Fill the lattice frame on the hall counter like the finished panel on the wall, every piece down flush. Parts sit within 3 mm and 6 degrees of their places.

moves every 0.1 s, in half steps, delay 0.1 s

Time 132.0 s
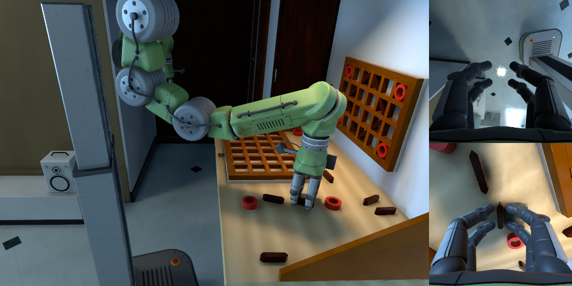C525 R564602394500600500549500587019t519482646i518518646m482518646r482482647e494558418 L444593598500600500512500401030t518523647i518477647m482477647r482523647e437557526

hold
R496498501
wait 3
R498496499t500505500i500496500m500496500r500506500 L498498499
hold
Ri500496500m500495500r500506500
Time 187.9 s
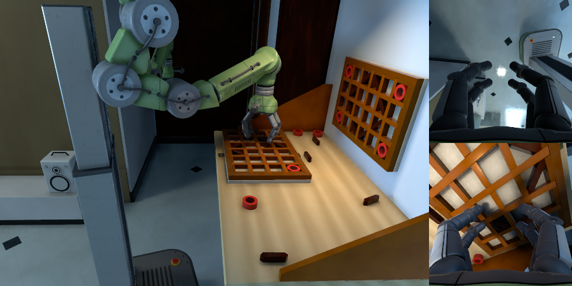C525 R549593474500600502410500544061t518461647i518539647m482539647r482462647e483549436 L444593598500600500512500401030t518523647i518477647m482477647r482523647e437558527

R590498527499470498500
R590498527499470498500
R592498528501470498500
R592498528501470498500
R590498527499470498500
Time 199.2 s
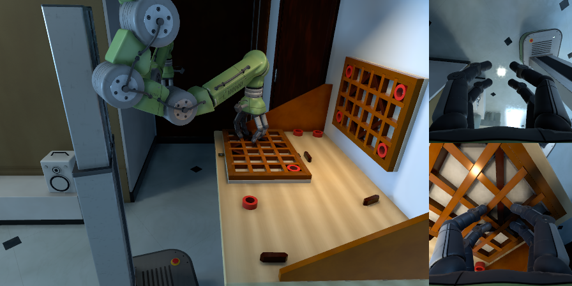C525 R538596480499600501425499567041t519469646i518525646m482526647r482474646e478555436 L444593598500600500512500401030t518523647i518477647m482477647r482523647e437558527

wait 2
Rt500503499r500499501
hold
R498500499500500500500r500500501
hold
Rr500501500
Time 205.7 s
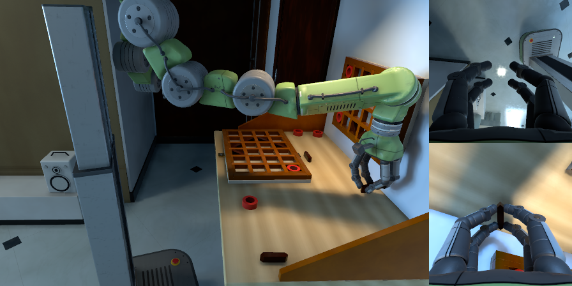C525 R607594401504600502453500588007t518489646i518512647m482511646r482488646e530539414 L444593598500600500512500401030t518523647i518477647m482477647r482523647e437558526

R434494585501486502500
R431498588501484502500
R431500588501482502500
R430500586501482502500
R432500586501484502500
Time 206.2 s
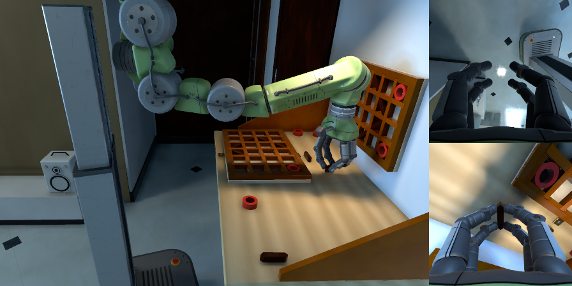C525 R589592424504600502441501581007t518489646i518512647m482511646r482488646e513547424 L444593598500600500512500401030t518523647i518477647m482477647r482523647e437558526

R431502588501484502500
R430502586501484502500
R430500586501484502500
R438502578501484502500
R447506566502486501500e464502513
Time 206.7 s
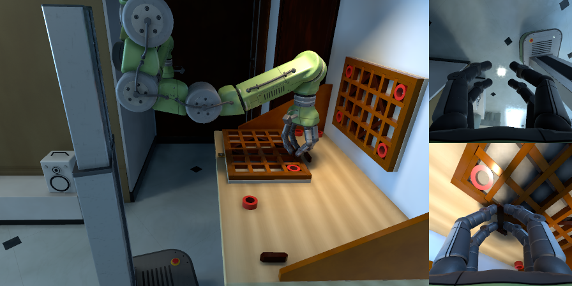C525 R571592447504600502430501571007t518489646i518512647m482511646r482488646e497551432 L444593598500600500512500401030t518523647i518477647m482477647r482523647e437558526

R464508545502492501500
R483508520
R495506504
R499502498
hold
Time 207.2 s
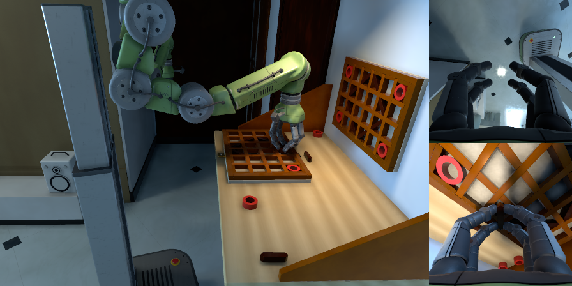C525 R565594455503600503426500568007t518489646i518512647m482511646r482488646e492552434 L444593598500600500512500401030t518523647i518477647m482477647r482523647e437558526

hold
hold
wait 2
R499500496
hold
hold
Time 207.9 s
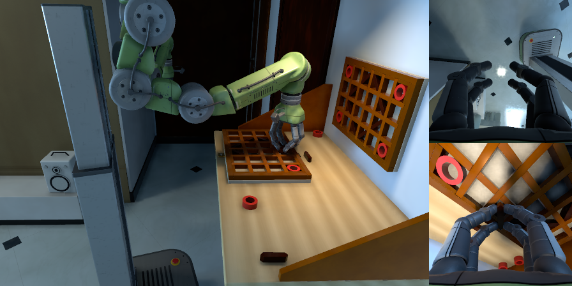C525 R565594455503600503426500568007t518489646i518512647m482511646r482488646e492552434 L444593598500600500512500401030t518523647i518477647m482477647r482523647e437558526

hold
R498502499
R497506497
R497508497
R499506498
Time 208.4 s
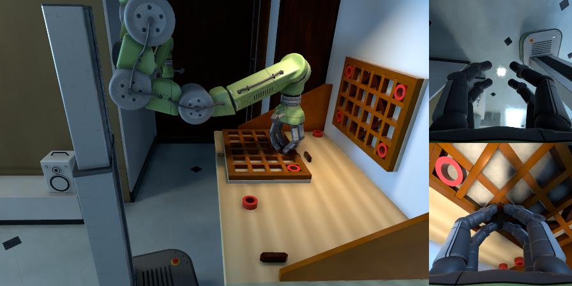C525 R565595455503600503426500568007t518489646i518512647m482511646r482488646e491553434 L444593598500600500512500401030t518523647i518477647m482477647r482523647e437558526

R499504498
R498502499
hold
hold
R498500499500502500500
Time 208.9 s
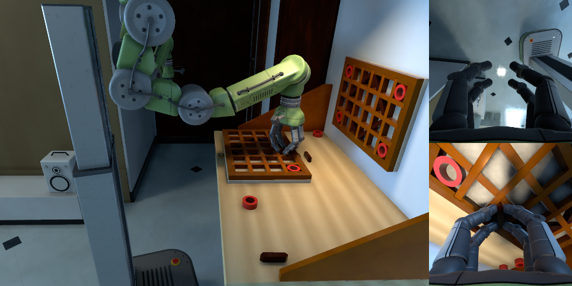C525 R565596455503600503426500568007t518489646i518512646m482512646r482488646e491554434 L444593598500600500512500401030t518523647i518477647m482477647r482523647e437558526

hold
R498498499500500500500
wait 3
Rt500506497i500491496m500491496r500509496
Rt500502499i500497499m500497499r500503499
Rt500499500i500501500m500501500r500499500
Rt500499500i500501500m500501500r500499500
Rt500498500i500502500m500502500r500498500
Rt500498500i500502500m500502500r500498500
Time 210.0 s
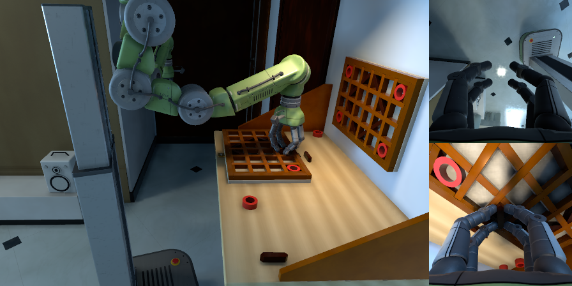C525 R565596455503600503427500568010t518487646i518513647m482513647r482487647e491553434 L444593598500600500512500401030t518523647i518477647m482477647r482523647e437558526

Rt500494500i500506500m500506500r500494500
Rt500489500i500511500m500511500r500489500
Rt500490500i500511500m500511500r500489500
hold
hold
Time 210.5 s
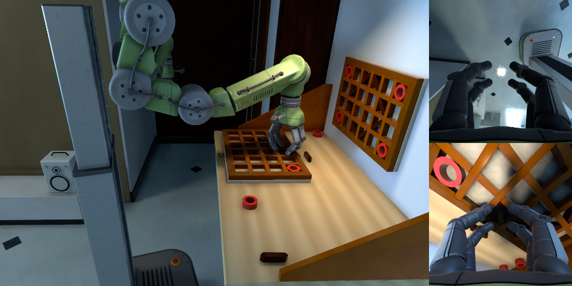C525 R565596455503600503427500568030t518477647i518522647m482522647r482478647e491553434 L444593598500600500512500401030t518523647i518477647m482477647r482523647e437558526

Rt500499500i500501500m500501500r500499500
hold
hold
R508488519500492500500
R519478540500482500500
R529480560501474498500
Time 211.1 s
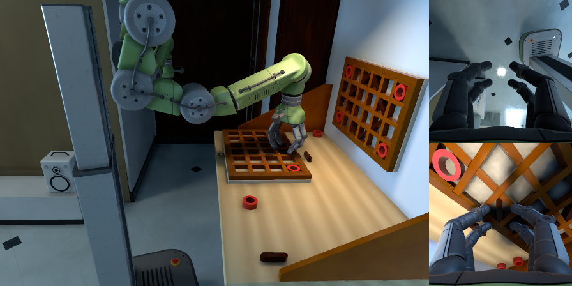C525 R565595456503600503425500566036t518474647i518526647m482526647r482474647e492553434 L444593598500600500512500401030t518523647i518477647m482477647r482523647e437558526

R534490571501470498500
R536496577502468499500
R537498579504466499500
R536498577503466497500
R536496577503466497500
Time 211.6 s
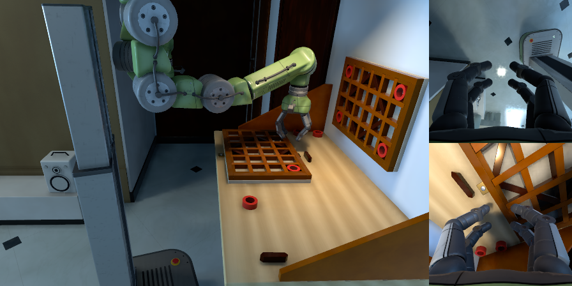C525 R576593478502600505408500540036t518474647i518526647m482526647r482474647e505548443 L444593598500600500512500401030t518523647i518477647m482477647r482523647e437558526

R536496577504466499500
R536498577504466499500
R536500577504466499500
R536500575504468499500
R531500566503472497500
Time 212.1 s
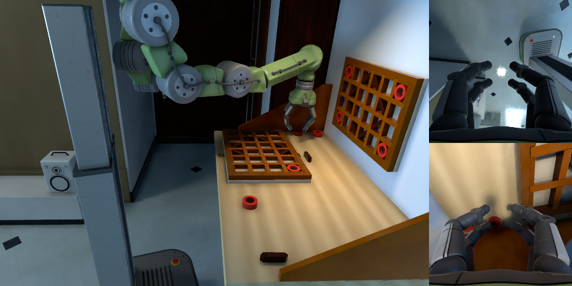C525 R586593499499600506400499509036t518474647i518526647m482526647r482474647e519540456 L444593598500600500512500401030t518523647i518477647m482477647r482523647e437558526

R524502551503478497500
R513504527504486499500
R504504507
R499504496501500498500
hold
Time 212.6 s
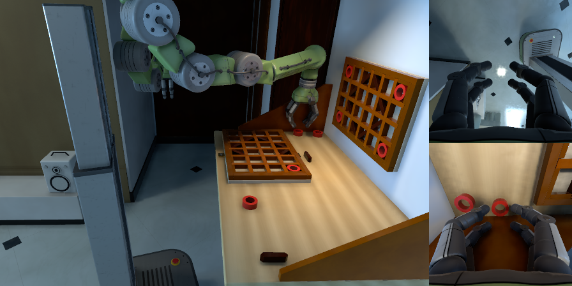C525 R591594509499600508400499495036t518474647i518526647m482526647r482474647e526534463 L444593598500600500512500401030t518523647i518477647m482477647r482523647e437558526

hold
hold
hold
R499516498
R498532499
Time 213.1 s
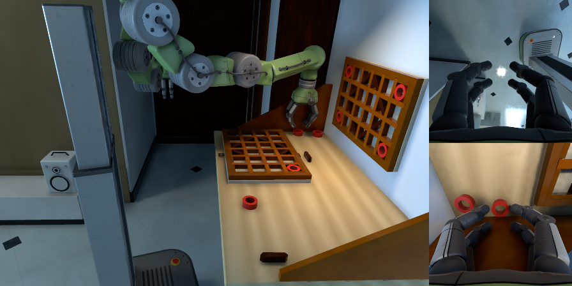C525 R591595509500600508400500495036t518474647i518526647m482526647r482474647e525534463 L444593598500600500512500401030t518523647i518477647m482477647r482523647e437558526

R497538497
R499532496
R497520497
hold
hold
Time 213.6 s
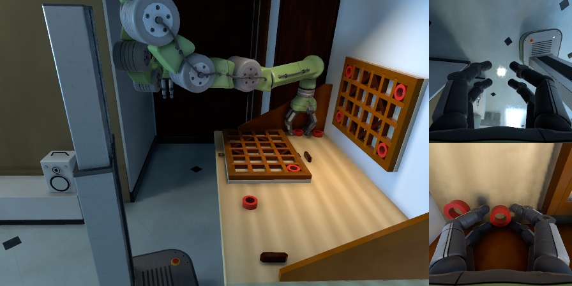C525 R591603509499600508400500495036t518474647i518526647m482526647r482474647e525538463 L444593598500600500512500401030t518523647i518477647m482477647r482523647e437558526

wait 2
Rt500503500i500497500m500497500r500503500
Rt500505500i500495500m500495500r500505500
Rt500505500i500495500m500495500r500505500
Rt500505500i500495500m500495500r500505500
Rt500505500i500495500m500495500r500505500
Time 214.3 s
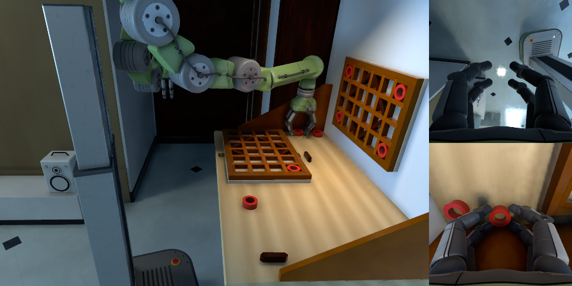C525 R591603509500600508400500495028t518478647i518522647m482522647r482478647e525538463 L444593598500600500512500401030t518523647i518477647m482477647r482523647e437558526

Rt500505500i500495500m500495500r500505500
Rt500505500i500495500m500495500r500505500
Rt500499500i500494500m500499500r500506500
Rt500502499i500496499m500496499r500503499
Rt500506498i500492497m500491497r500508497
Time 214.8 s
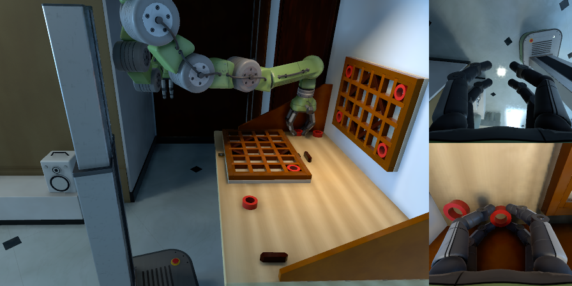C525 R591603509500600508400500495018t518483647i518517647m482518647r482483647e525538463 L444593598500600500512500401030t518523647i518477647m482477647r482523647e437558526

Rt500510496i500488494m500486494r500512494
Ri500488495r500513495
R499494498
R499476498m500489496
R494456495
